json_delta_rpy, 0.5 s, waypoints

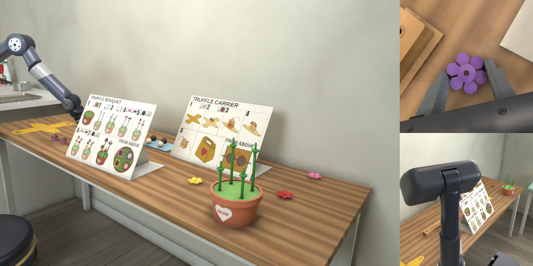R 484 -495 16, 36 -32 -88, -67 -75 0, 50. Base. Camera -334 -1821 475, 75 60 -27, 63 -78 2

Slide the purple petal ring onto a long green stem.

{"arm": {"position": {"x": -65.2, "y": 64.9, "z": 116.8}, "rotation": {"roll": 0.1, "pitch": -0.4, "yaw": 4.2}, "grip": 0.40}, "base": {"forward": 0.1, "left": -0.1, "turn_left": 0.0}}
